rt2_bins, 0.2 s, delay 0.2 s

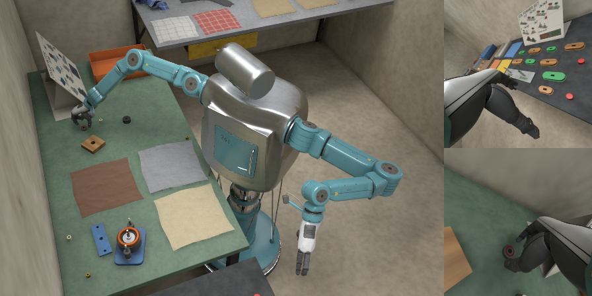R 245 -797 31, 0 0 -100, 38 -93 0, 30, tips 15 16 124, 15 78 126, 7 44 74. L 400 430 282, 0 0 -100, -88 -47 0, 96, tips 15 12 123, 21 -106 124, 4 -106 125. Base. Camera 1127 581 1512, -57 -37 -73, -57 82 3

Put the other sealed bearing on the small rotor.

0 128 128 124 128 128 126 174 128 128 128 128 128 128 128 128 128 128 128 128 128 128 128 0 128 128 128 128 128 128 128 128 128 128 128 128
